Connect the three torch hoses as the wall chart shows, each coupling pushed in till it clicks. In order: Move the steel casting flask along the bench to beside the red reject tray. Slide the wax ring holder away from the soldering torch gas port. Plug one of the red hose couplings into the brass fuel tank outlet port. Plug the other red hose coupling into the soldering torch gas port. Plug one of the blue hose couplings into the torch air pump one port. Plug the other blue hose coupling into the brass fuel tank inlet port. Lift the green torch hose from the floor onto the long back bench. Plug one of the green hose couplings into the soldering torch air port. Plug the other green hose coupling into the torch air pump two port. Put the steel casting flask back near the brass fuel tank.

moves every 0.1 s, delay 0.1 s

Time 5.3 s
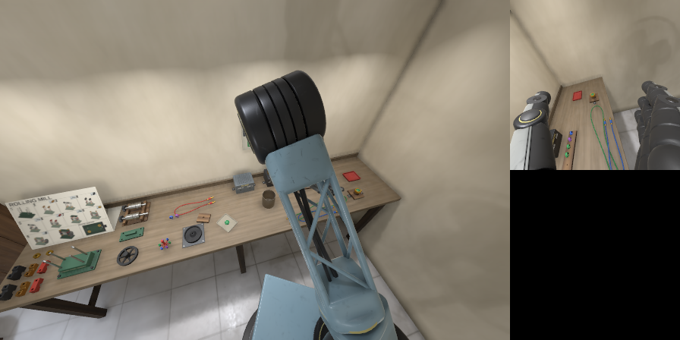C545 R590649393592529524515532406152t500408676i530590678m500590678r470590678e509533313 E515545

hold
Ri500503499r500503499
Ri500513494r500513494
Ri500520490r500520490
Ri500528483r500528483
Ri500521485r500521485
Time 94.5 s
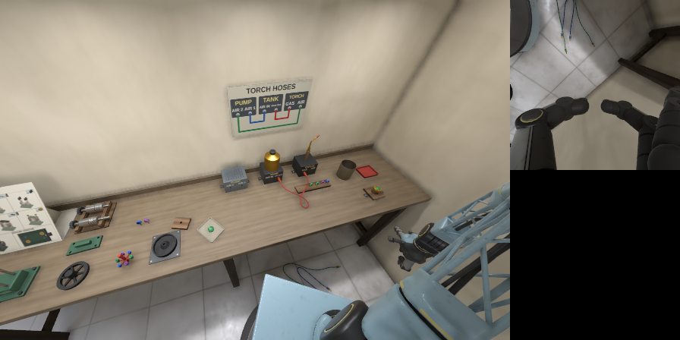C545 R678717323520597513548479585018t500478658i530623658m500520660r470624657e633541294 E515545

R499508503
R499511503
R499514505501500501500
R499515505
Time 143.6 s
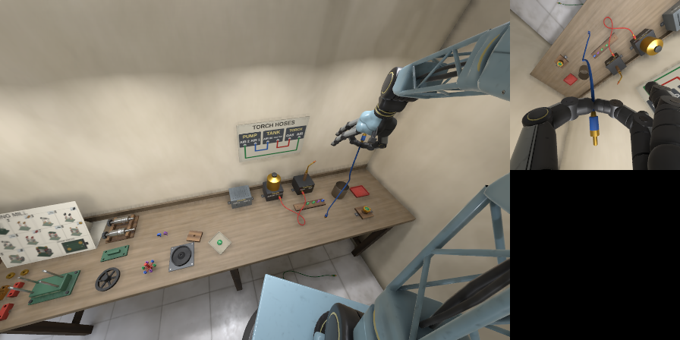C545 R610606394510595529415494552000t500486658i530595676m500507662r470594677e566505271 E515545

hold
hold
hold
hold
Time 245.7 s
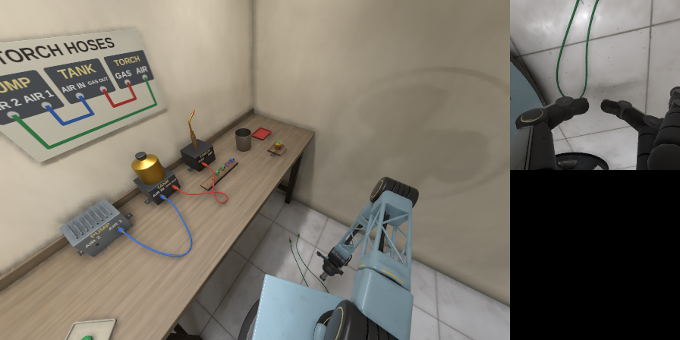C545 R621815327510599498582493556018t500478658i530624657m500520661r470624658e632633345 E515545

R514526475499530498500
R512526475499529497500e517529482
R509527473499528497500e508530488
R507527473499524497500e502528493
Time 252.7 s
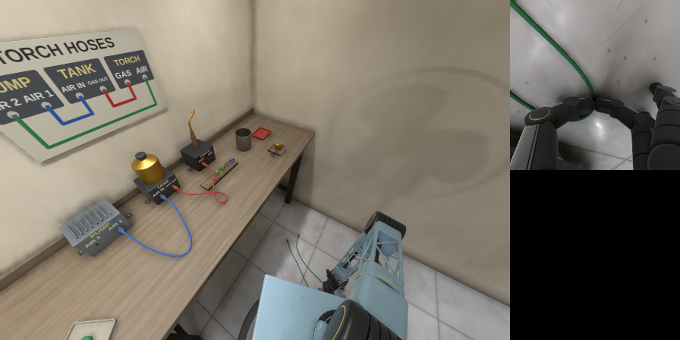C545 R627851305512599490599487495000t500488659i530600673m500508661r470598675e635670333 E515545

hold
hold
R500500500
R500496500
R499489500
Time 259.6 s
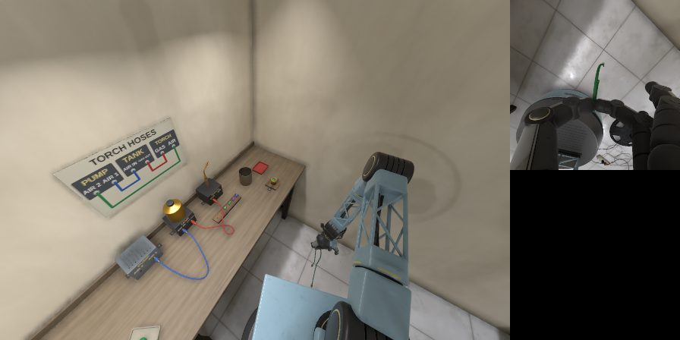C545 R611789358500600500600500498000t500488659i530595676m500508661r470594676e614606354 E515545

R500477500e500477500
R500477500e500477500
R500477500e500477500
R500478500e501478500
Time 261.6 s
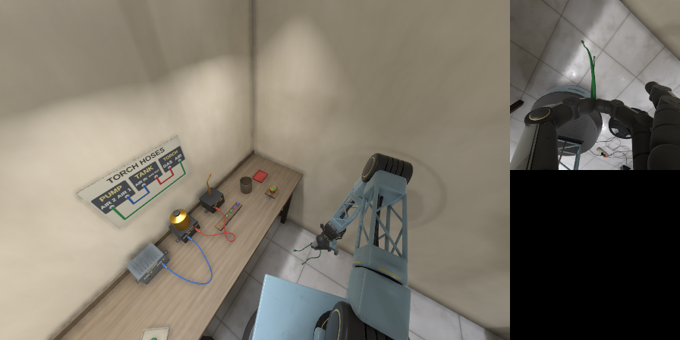C545 R611791358500600500600500498000t500488659i530595676m500508661r470594676e614607354 E515545

hold
hold
hold
hold
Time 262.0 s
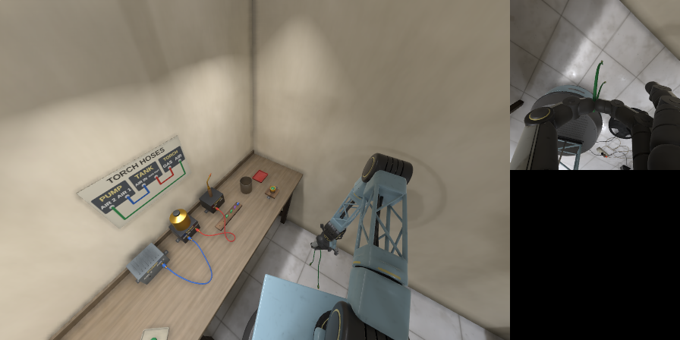C545 R611791358500600500600500498000t500488659i530595676m500508661r470594676e614607354 E515545

hold
hold
hold
hold
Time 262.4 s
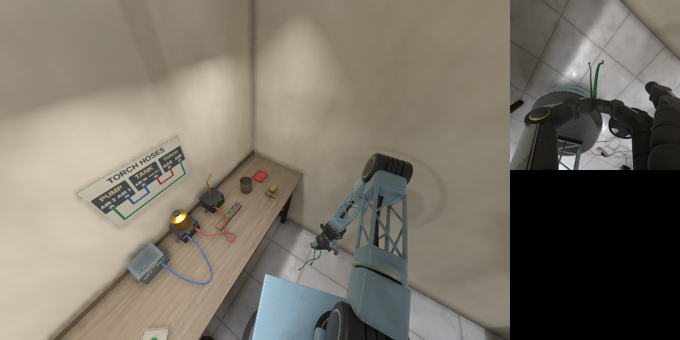C545 R611791358500600500600500498000t500488659i530595676m500508661r470594676e614607354 E515545

hold
hold
hold
hold
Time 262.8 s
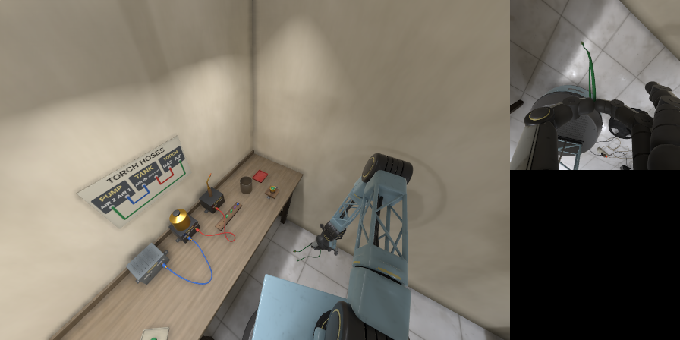C545 R611791358500600500600500498000t500488659i530595676m500508661r470594676e614607354 E515545

hold
hold
hold
hold
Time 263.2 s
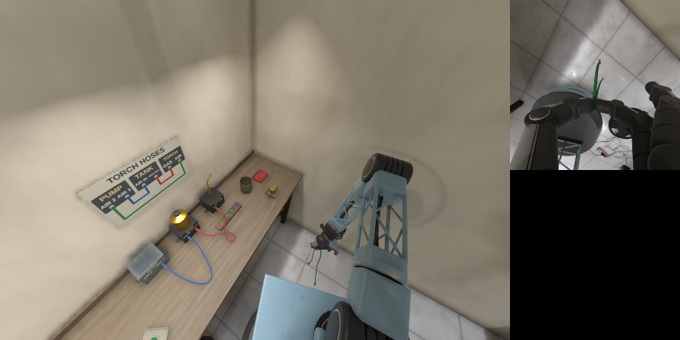C545 R611791358500600500600500498000t500488659i530595676m500508661r470594676e614607354 E515545

hold
hold
hold
hold
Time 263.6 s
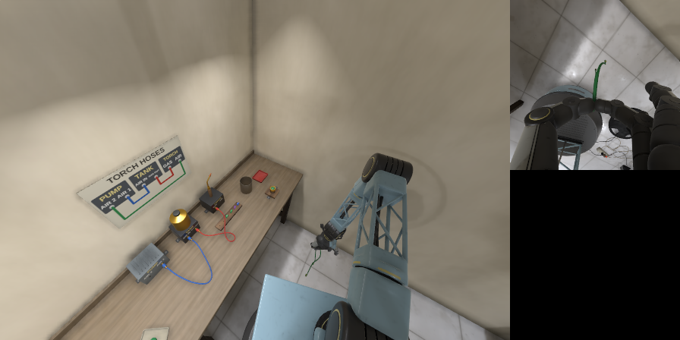C545 R611791358500600500600500498000t500488659i530595676m500508661r470594676e614607354 E515545

hold
hold
hold
hold
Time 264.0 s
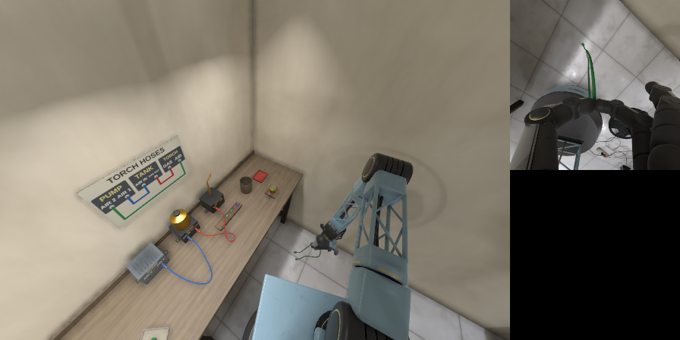C545 R611791358500600500600500498000t500488659i530595676m500508661r470594676e614607354 E515545

hold
hold
hold
hold
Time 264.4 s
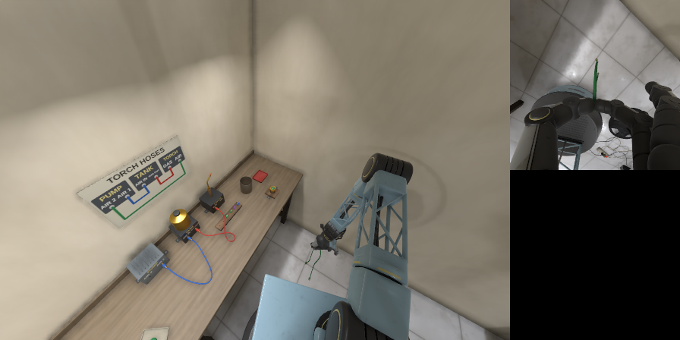C545 R611791358500600500600500498000t500488659i530595676m500508661r470594676e614607354 E515545

hold
hold
hold
hold
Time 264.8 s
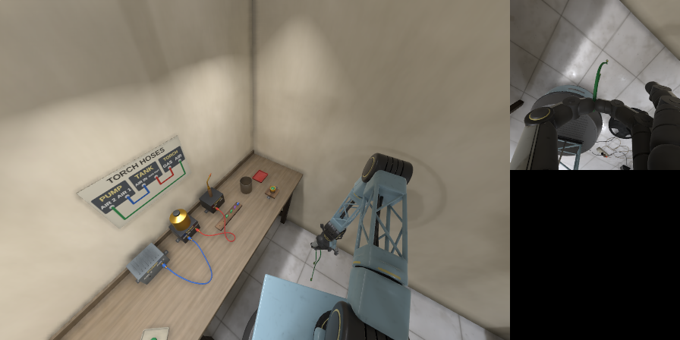C545 R611791358500600500600500498000t500488659i530595676m500508661r470594676e614607354 E515545

hold
R501498502500499500500
R502496503500498500500
R503495505500497500500
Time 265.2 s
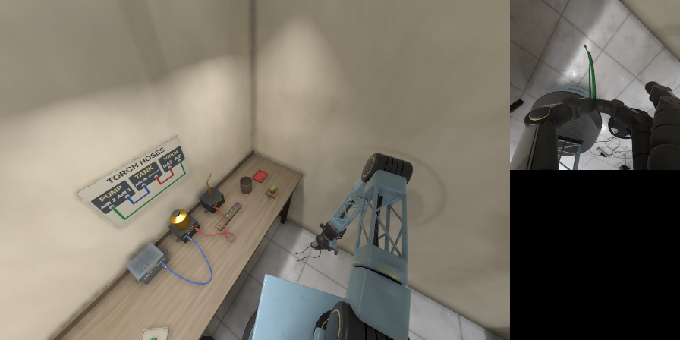C545 R611791359500600500600500499000t500488659i530595676m500508661r470594676e614606355 E515545

R503493506500497500500
R504491508499496500500
R505490510499494500500
R506488512499493500500
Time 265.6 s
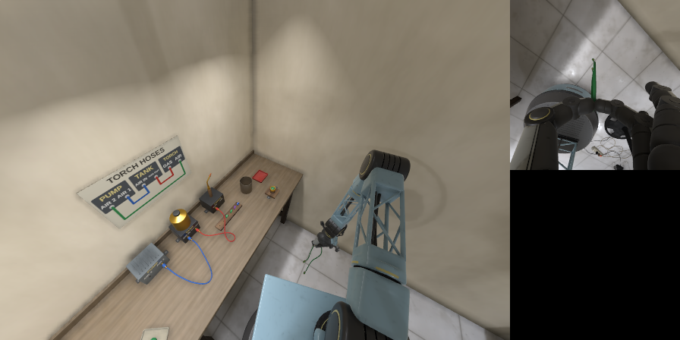C544 R612787362500600499600500505000t500488659i530595676m500508661r470594676e611604356 E515545

R508485512499493500500
R509483514499492500500
R509480516499490500500
R511477518499489500500e480483503
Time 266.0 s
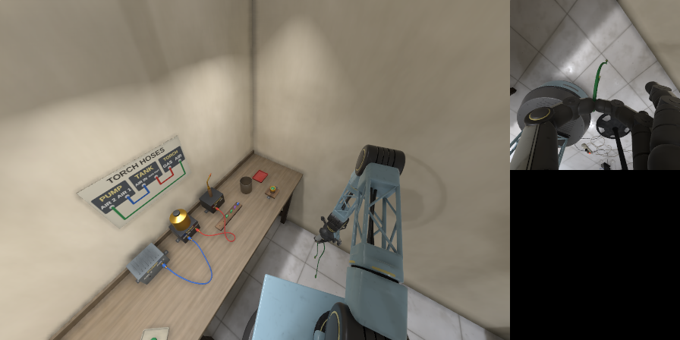C545 R616781368500600498599500517000t500488659i530595676m500508661r470594676e605598357 E515545

R513473520499487500500e477481503
R515468523499485500500e476479502
R517463524498483500500e476477501
R518459524498481500500e477476499
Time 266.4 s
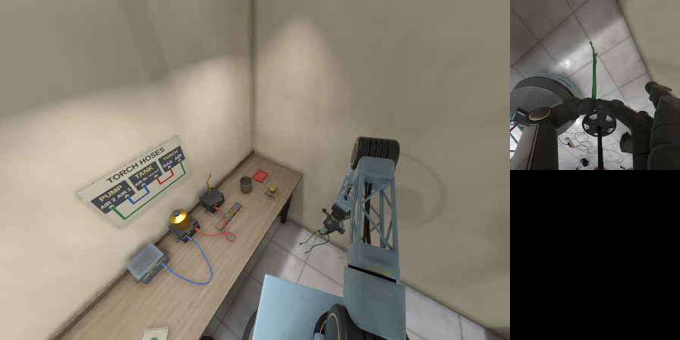C545 R622768377501600497593501537000t500488659i530595676m500508661r470594676e597590358 E515545

R519455524498479499500
R519453523498479499500
R520450522498479499500e486473492
R521449519497478499500e487473491
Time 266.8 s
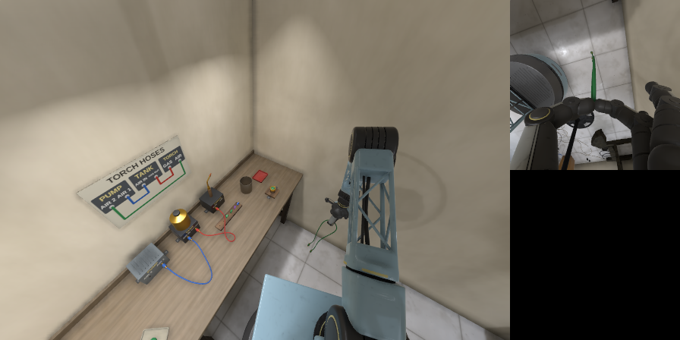C545 R630748387503600494578501563000t500488659i530595676m500508661r470594676e589578356 E515545

R520449517497478499500e491473489
R519449515498478499500e494472486
R519448513499479498500
R517448511499479498500
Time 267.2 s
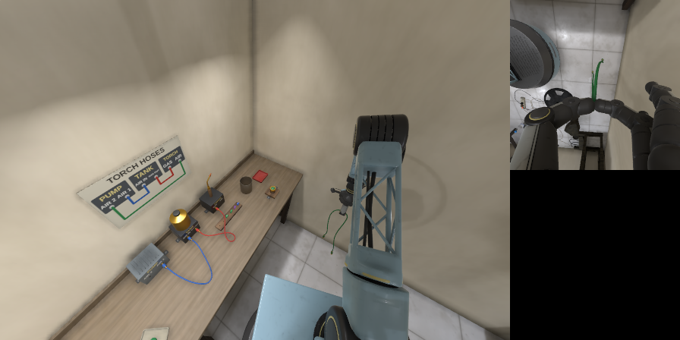C545 R638726394507600493553502585000t500488659i530595676m500508661r470594676e585566351 E515545

R516449508498480498500
R517450506498480499500
R516450504498480499500
R515451502499481498500
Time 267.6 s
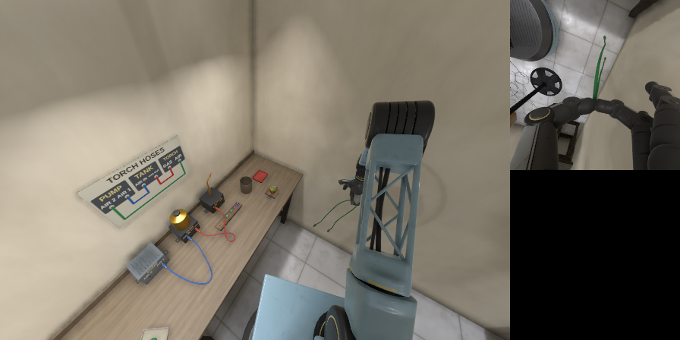C545 R646704397511599494524503597000t500488659i530595676m500508661r470594676e585554342 E515545

R514452501499481498500
R513452499499482498500
R512452498499482498500
R511453497499483498500
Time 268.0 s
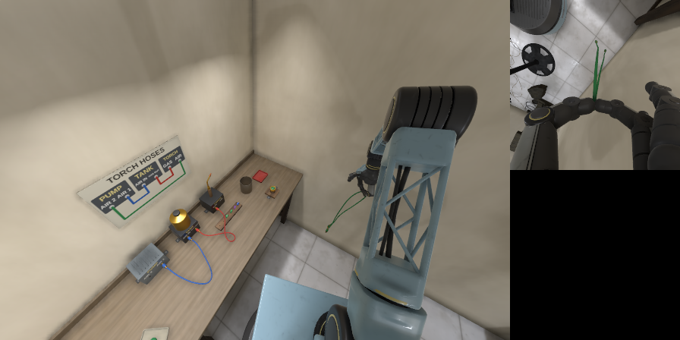C545 R651683397516599496496504600000t500488659i530595676m500508661r470594676e586542332 E515545

R509454496500483499500
R509455495500483499500
R507455495500483498500
R504456496500483498500
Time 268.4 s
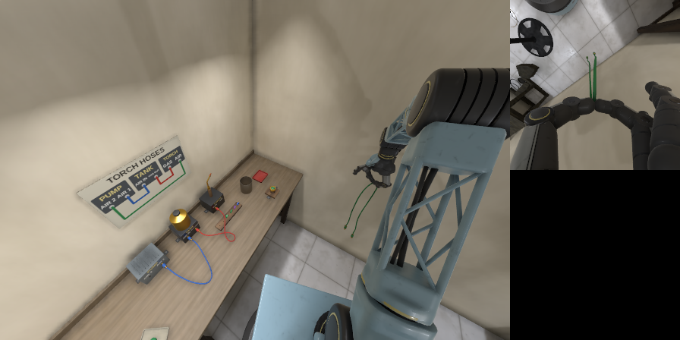C544 R655664395519598501471505595000t500488659i530595676m500508661r470594676e586531320 E515545

R500457497500483499500
R498457498499483499500
R496457499500483498500
R492458500500483499500
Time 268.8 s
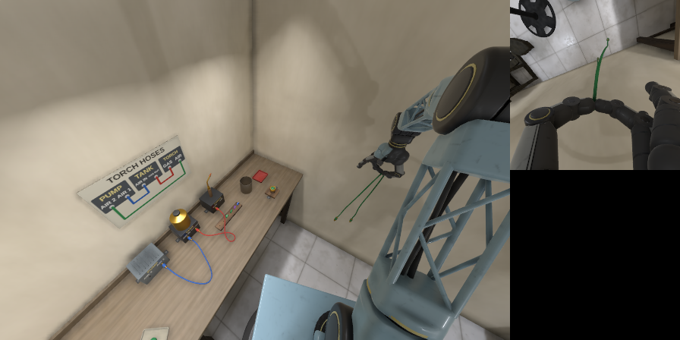C544 R655645394521598506447506585000t500488659i530595676m500508661r470594676e585523308 E515545

R489458500500482499500
R489459501500482499500
R487460502501483499500
R487462501501484499500
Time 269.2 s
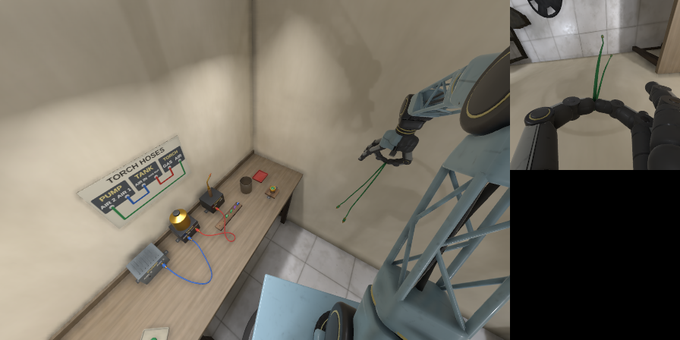C544 R651627394520597512427507567000t500488659i530595676m500508661r470594676e582516297 E515545

R487464500501484499500
R487466499500485500500
R488469498500487500500
R489471498501488500500
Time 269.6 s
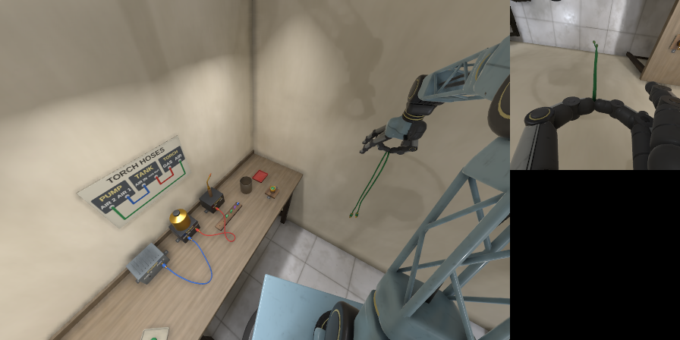C545 R645612394518597517413508549000t500488659i530595676m500508661r470594676e579512287 E515545

R490474498501489500500
R490475498500490500500
R491478498500491500500
R492480497501492499500
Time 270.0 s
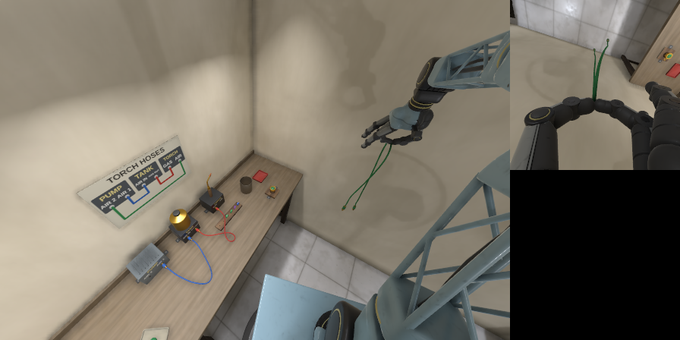C545 R641601394516596521406508534000t500488659i530595676m500508661r470594676e576509281 E515545

R493483496501493499500
R494485497500494500500
R495487499500495501500
R496490499500496500500
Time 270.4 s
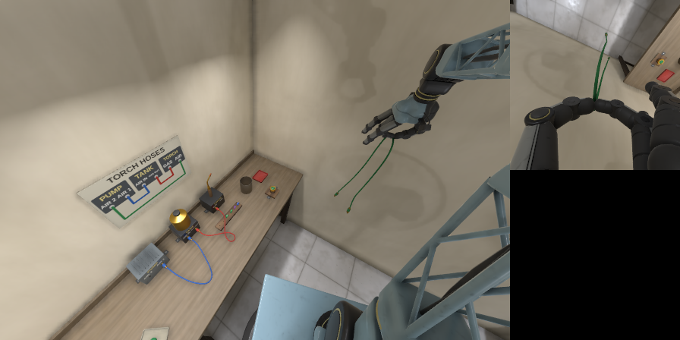C544 R638593392514596523403509524000t500488659i530595676m500508661r470594676e574508276 E515545

R497492498500497500500
R498495498500498500500
hold
R500499500
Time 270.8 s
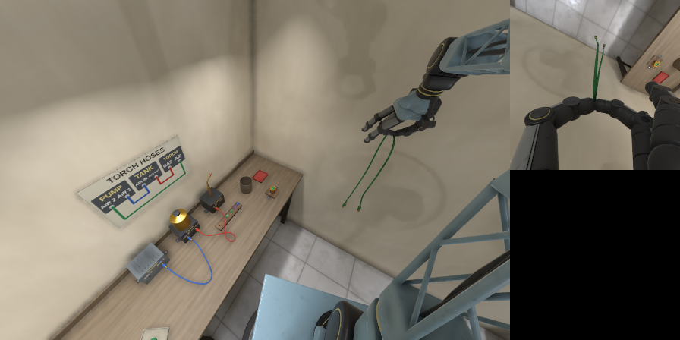C545 R636591392513596524402509520000t500488659i530595676m500508661r470594676e573507275 E515545

Rm500479486
hold
hold
hold
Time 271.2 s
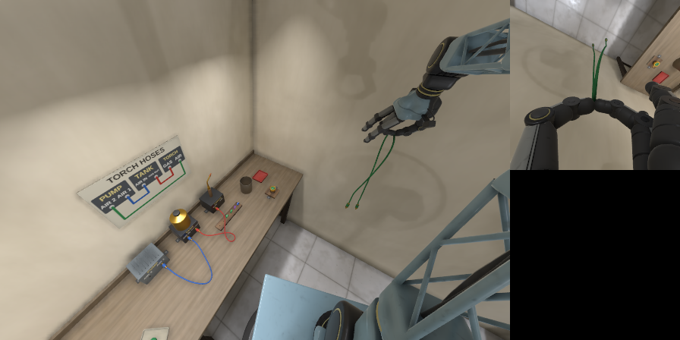C545 R636591392513596524402508521000t500488659i530595676m500508661r470594676e573507275 E515545

Rt500513491
R500500500500499500500
hold
R500500500500500500500
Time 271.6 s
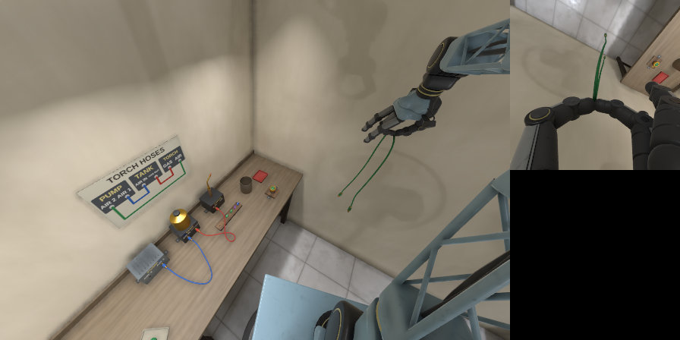C545 R636591392513596524402508520000t500488659i530595676m500508661r470594676e573507275 E515545

hold
hold
hold
hold
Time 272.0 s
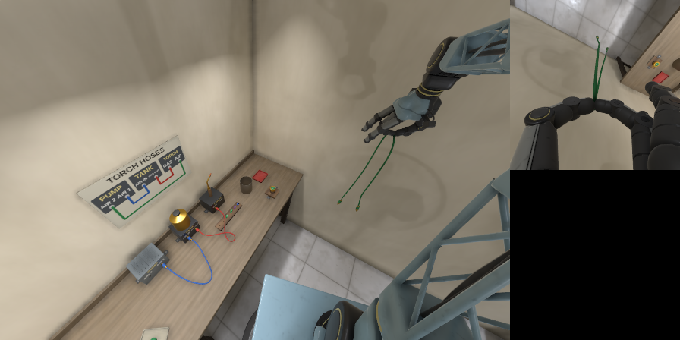C545 R636591392513596524402508520000t500488659i530595676m500508661r470594676e573507275 E515545

hold
hold
hold
hold
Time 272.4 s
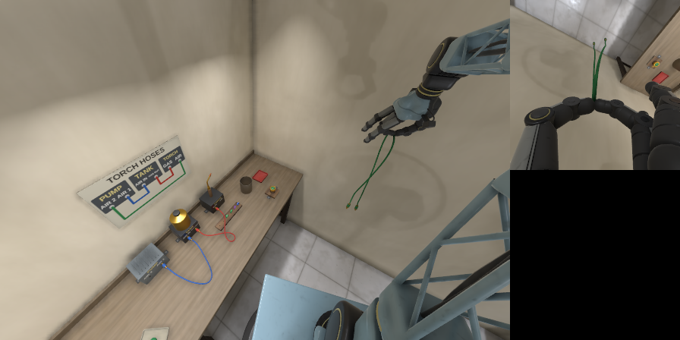C545 R636591392513596524402508520000t500488659i530595676m500508661r470594676e573507275 E515545

hold
hold
hold
hold
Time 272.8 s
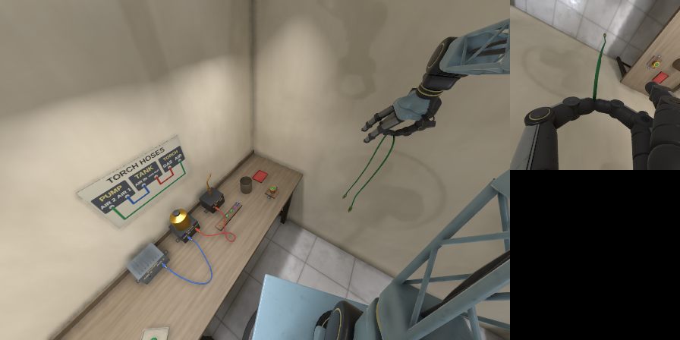C545 R636591392513596524402508520000t500488659i530595676m500508661r470594676e573507275 E515545

hold
hold
hold
hold
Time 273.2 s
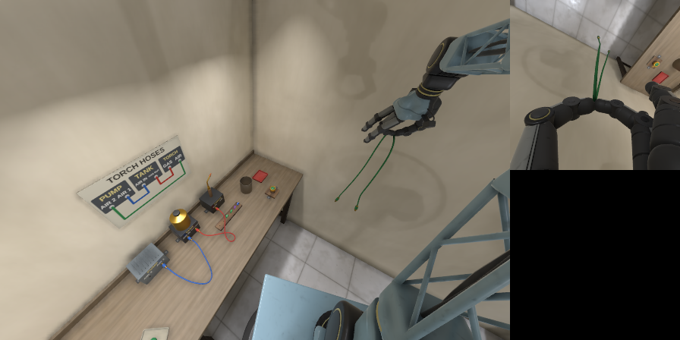C545 R636591392513596524402508520000t500488659i530595676m500508661r470594676e573507275 E515545

hold
hold
hold
hold
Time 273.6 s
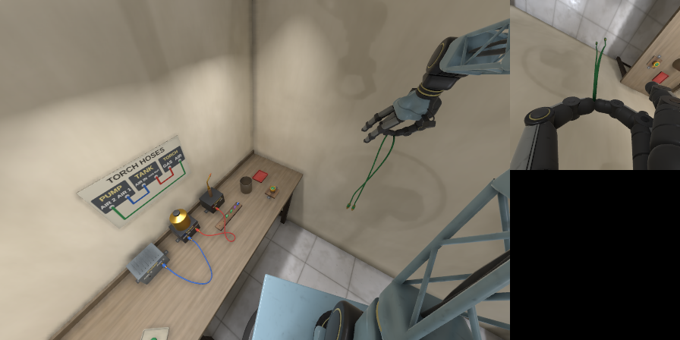C545 R636591392513596524402508520000t500488659i530595676m500508661r470594676e573507275 E515545

hold
hold
hold
hold
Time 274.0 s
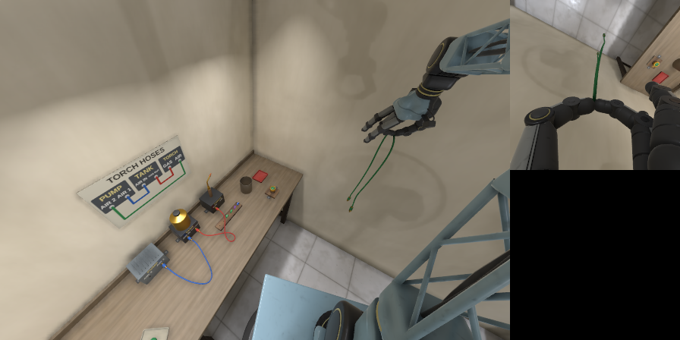C545 R636591392513596524402508520000t500488659i530595676m500508661r470594676e573507275 E515545

hold
hold
hold
hold
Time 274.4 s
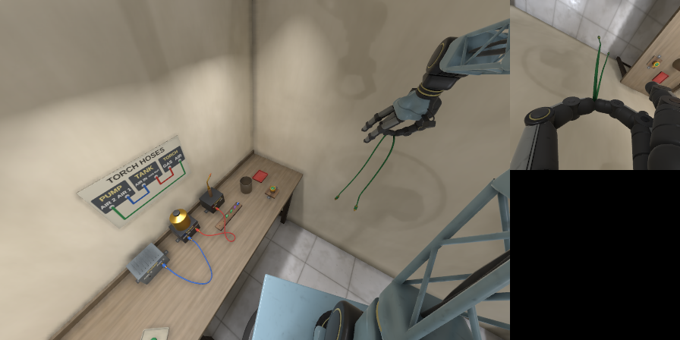C545 R636591392513596524402508520000t500488659i530595676m500508661r470594676e573507275 E515545

hold
hold
B500500505
B500500514
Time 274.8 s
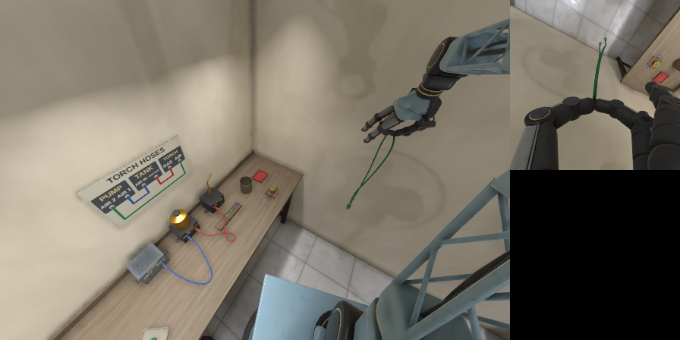C545 R636591392513596524402508520000t500488659i530595676m500508661r470594676e573507275 E515545

R500499500 B500500525
R499499500 B500500536
B500500546
R498500500 B500500554
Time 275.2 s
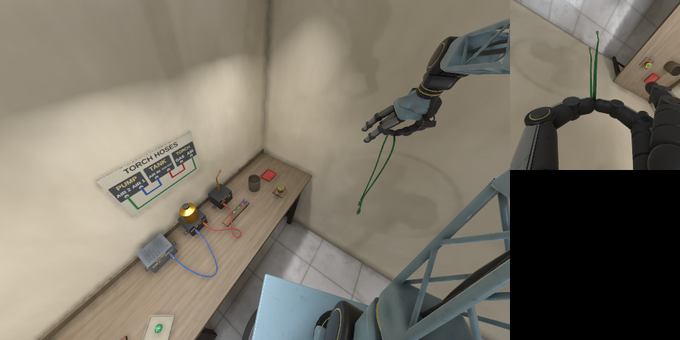C545 R636591392513596524402508520000t500488659i530595676m500508661r470594676e574507274 E515545

B500500561
B500500567
R499499500 B500500571
B500500574
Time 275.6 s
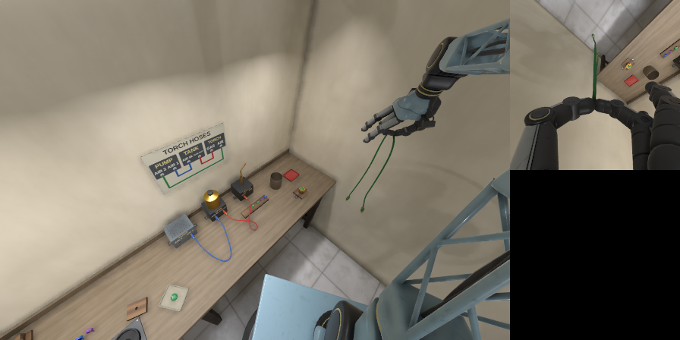C545 R636591392513596524402508520000t500488659i530595676m500508661r470594676e574507274 E515545

B500500575
B500500574
B500500572
B500500569
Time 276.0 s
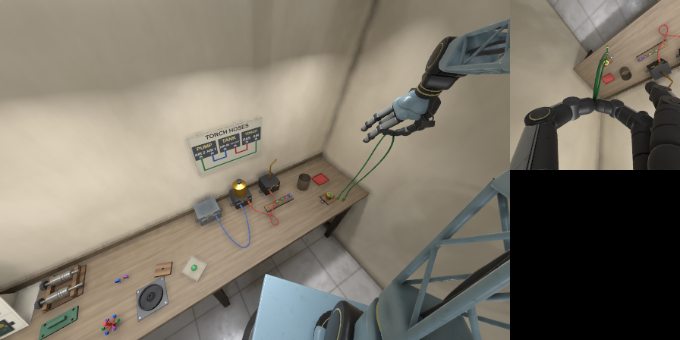C545 R636591392513596524402509520000t500488659i530595676m500508661r470594676e574507274 E515545

B500500563
B500500556
B500500548
B500500539
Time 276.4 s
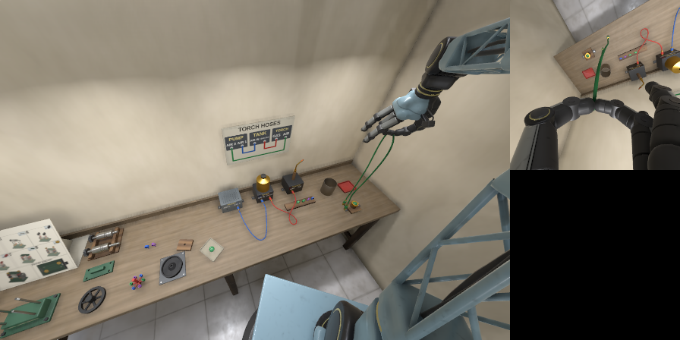C545 R636591392513596524402509520000t500488659i530595676m500508661r470594676e574507274 E515545

R501500499 B500500529
R502500499 B500500518
B500500508
R502499499
